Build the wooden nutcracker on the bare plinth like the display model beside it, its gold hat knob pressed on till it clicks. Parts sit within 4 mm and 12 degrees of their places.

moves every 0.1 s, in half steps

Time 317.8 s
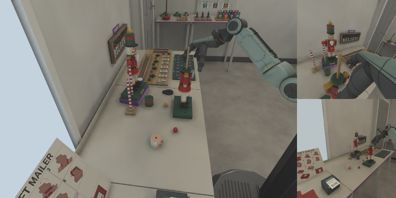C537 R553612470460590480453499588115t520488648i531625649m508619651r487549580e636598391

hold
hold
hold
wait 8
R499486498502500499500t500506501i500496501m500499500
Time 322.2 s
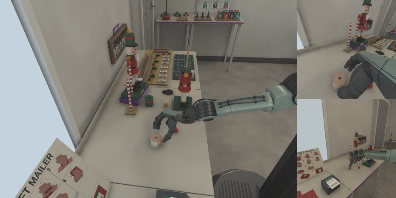C537 R510667402454587481462500593069t519512649i531601650m508601650r487549580e635599388

hold
R498500501500498500500
R496504500500496500500
R492506502500494500500
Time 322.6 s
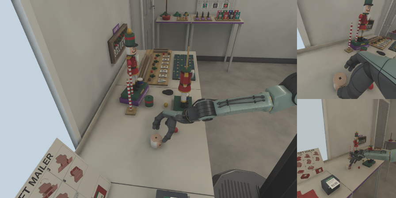C537 R510668402454587480460500592069t519512649i531601650m508601650r487549580e635599388

R492508502500494500500
R493508499
R495508496
R495510496
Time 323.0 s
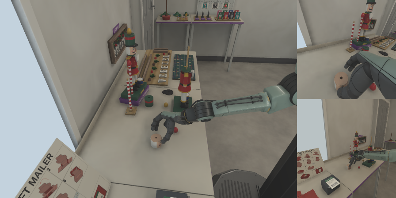C537 R508670402455587479458500591069t519512649i531601650m508601650r487549580e633598388

R494510497
R495508498
R495508498500498500500
R495510498
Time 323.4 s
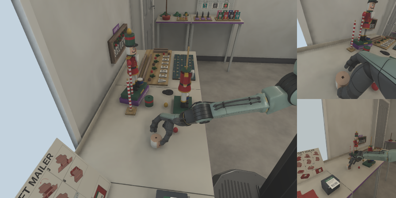C537 R507672401455587479457500590069t519512649i531601650m508601650r487549580e631598388

R496510497
R496510497
R495508498
R495510498
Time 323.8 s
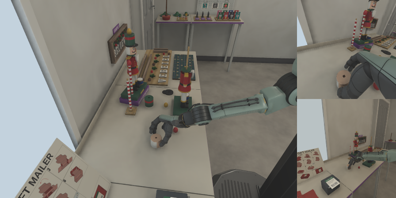C537 R506674401455587479457500590069t519512649i531601650m508601650r487549580e630598388

R494510497
R496510497
R497506499
R499502498
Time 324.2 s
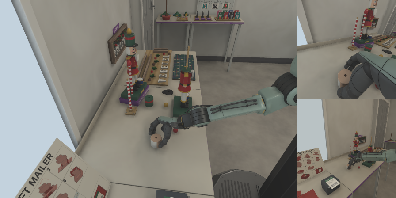C537 R505676400455587479457500590069t519512649i531601650m508601650r487549580e628598388

hold
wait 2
Rt500504500i500497500m500496500
Rt500505500i500495500m500495500
Rt500505500i500495500m500495500
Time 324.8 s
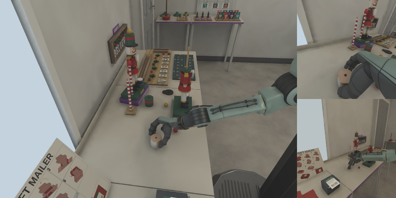C537 R505676400455587479457500590063t519515649i531598650m508598650r487549580e628598388

Rt500504500i500495500m500495500
Rt500504500i500495500m500495500
Rt500504500i500495500m500495500
Rt500504500i500495500m500495500
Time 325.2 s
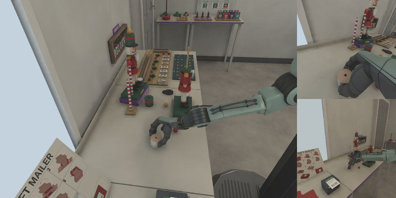C537 R505676400455587479457500590052t520520649i531591650m508591650r487549580e628598388

Rt500504500i500495500m500495500
Rt500499500i500495500m500499500
Rt500503499i500499499m500498499r500500499
Rt501511498i500497499m500496498r500500497
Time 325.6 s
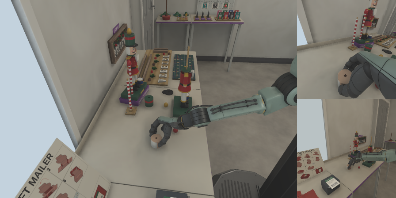C537 R505676400455587479457500590049t520520648i531588650m508588650r487549580e628598388

Rt501518497i499495499m500493498r500500496
R498494501i499493499m500492498r500500496
R500484500t501516498i499491499m500491498r500500496
R500476500r500500497
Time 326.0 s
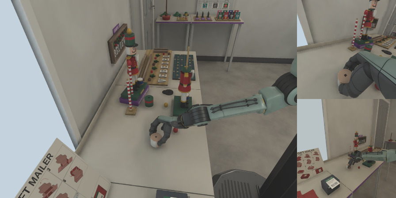C537 R505674400455587479458500591046t520522648i531588650m508588650r487549574e628598388

R500472500r500500497
R503468505t501517497r500501497
R506466515
R508458523i499493499r500501497
